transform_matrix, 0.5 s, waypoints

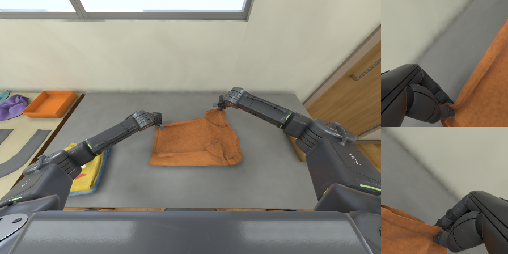R 634 -172 879, 6 0 -100, 100 2 6, 0, tips 13 31 105, 21 40 105, 4 41 106, -11 39 102, -23 40 91. L 563 176 819, 7 -1 -100, -99 15 -7, 0, tips 9 -31 105, 15 -42 105, 3 -42 106, -11 -38 103, -23 -40 92. Base. Head 0 54. Camera 127 0 1406, 58 0 -82, 0 -100 0
right matrix: -0.024 0.998 0.061 0.634 1.000 0.024 -0.003 -0.172 -0.004 0.061 -0.998 0.879; gripper: 0.000; thumb: 0.013 0.031 0.105; index: 0.021 0.040 0.105; middle: 0.004 0.041 0.106; ring: -0.011 0.039 0.102; little: -0.023 0.040 0.091
left matrix: -0.149 -0.986 0.073 0.563 -0.989 0.149 -0.013 0.176 0.002 -0.074 -0.997 0.819; gripper: 0.000; thumb: 0.009 -0.031 0.105; index: 0.015 -0.042 0.105; middle: 0.003 -0.042 0.106; ring: -0.011 -0.038 0.103; little: -0.023 -0.040 0.092
base: 0.000 0.000 0.000
head: 0.001 0.951

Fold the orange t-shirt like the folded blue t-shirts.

right matrix: -0.096 0.986 0.133 0.584 0.995 0.095 0.011 -0.171 -0.001 0.133 -0.991 0.912; thumb: 0.015 0.051 0.096; index: 0.017 0.030 0.101; middle: 0.004 0.036 0.103
left matrix: -0.183 -0.971 0.151 0.547 -0.983 0.182 -0.026 0.176 -0.002 -0.153 -0.988 0.832; thumb: 0.015 -0.054 0.096; index: 0.016 -0.030 0.100; middle: 0.004 -0.035 0.103; little: -0.023 -0.041 0.092
